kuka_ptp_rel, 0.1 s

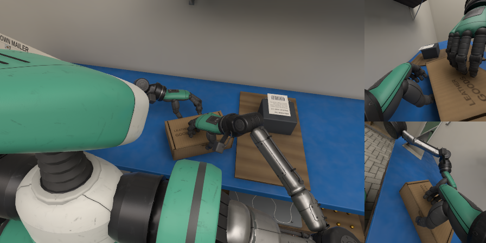R joints 9 66 -1 132 88 -60 -25, 409 -179 875, 9 14 -99, 47 87 17, 54, tips 17 13 125, 21 81 125, 4 81 125, -13 76 122, -28 78 109. L joints 54 11 -44 81 77 -57 -20, 537 -127 851, -16 -48 -86, -48 80 -36, 50, tips 17 -14 124, 21 -80 125, 4 -79 125, -13 -80 122, -27 -82 109. Torso joints 191. Base. Camera -81 -216 1513, 65 13 -74, 20 -98 0

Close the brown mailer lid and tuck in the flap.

R: PTP_REL {A1 2.14, A2 -0.02, A3 -2.06, A4 -0.08, A5 -0.99, A6 -1.28, A7 1.02}
R: GRIP(53.0)
L: PTP_REL {A1 0.03, A2 -0.04, A3 -0.01, A4 -0.08, A5 0.01, A6 0.00, A7 -0.02}
L: GRIP(50.0)
